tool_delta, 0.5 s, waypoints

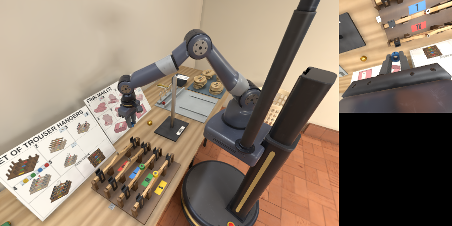R -174 577 659, 0 100 0, -48 0 -88, 23. Base. Camera 776, 2 60 80, 100 -4 0

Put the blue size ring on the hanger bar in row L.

R567615542499500500477
